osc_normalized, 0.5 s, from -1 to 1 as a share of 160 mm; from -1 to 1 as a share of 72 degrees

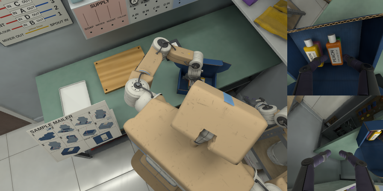R 495 -114 193, 56 29 -78, -41 91 4, 20, tips 0 -19 146, 0 18 146. L 445 213 54, 25 2 -97, -42 90 -9, 41, tips 0 29 146, 0 -28 147. Base. Camera -145 42 1173, 25 28 -93, 67 -74 -4

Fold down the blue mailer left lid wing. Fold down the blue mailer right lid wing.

[0.007, -0.009, 0.006, -0.001, -0.008, 0.001, 0.68, 0.000, 0.000, 0.000, 0.000, 0.000, 0.000, -0.066, -0.041, 0.341, 0.038, -0.117, -0.008, 0.30, 0.000, 0.007, 0.000, 0.000, -0.009, 0.000, 0.000, 0.000, 0.000]
